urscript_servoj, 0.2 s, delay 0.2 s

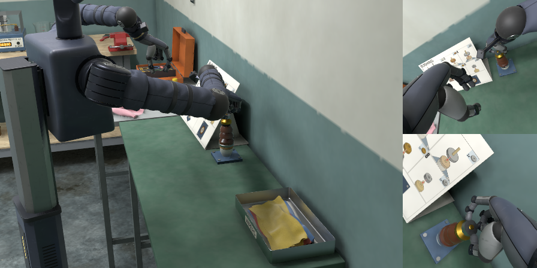R joints 70 5 -79 72 37 -70 57, 633 75 167, 1 1 -100, 98 21 1, 7, tips 4 31 107, 29 63 108, 6 44 74, -10 40 67, -21 39 60. L joints 117 64 -98 139 75 -80 77, 422 198 363, 0 -5 -100, -100 0 0, 33, tips 16 -22 125, 24 -71 126, 6 -71 126, -10 -40 66, -22 -39 59. Torso joints 817. Base. Camera -378 -1454 843, 47 80 -37, 86 -51 -2
servoj([1.2148, 0.0885, -1.3708, 1.2539, 0.6472, -1.2185, 0.9980]) # right
rq_move(235) # right
set_thumb([0.004, 0.031, 0.107]) # right
set_index([0.029, 0.063, 0.108]) # right
set_middle([0.006, 0.044, 0.074]) # right
set_ring([-0.010, 0.040, 0.067]) # right
set_little([-0.021, 0.039, 0.060]) # right
servoj([2.0436, 1.1243, -1.7070, 2.4185, 1.3132, -1.4017, 1.3481]) # left
rq_move(166) # left
set_thumb([0.016, -0.022, 0.125]) # left
set_index([0.024, -0.071, 0.126]) # left
set_middle([0.006, -0.071, 0.126]) # left
set_ring([-0.010, -0.040, 0.066]) # left
set_little([-0.022, -0.039, 0.059]) # left
set_torso([0.817])
set_base([0.000, 0.000, 0.0000])

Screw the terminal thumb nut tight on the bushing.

servoj([1.2146, 0.0854, -1.3712, 1.2463, 0.6481, -1.2157, 0.9953]) # right
rq_move(255) # right
set_thumb([0.016, 0.032, 0.105]) # right
set_index([0.020, 0.062, 0.106]) # right
set_ring([-0.010, 0.041, 0.066]) # right
servoj([2.0418, 1.1253, -1.7082, 2.4151, 1.3122, -1.3994, 1.3444]) # left
set_thumb([0.015, -0.022, 0.125]) # left
set_little([-0.021, -0.039, 0.059]) # left
set_base([0.000, 0.000, -0.0002])
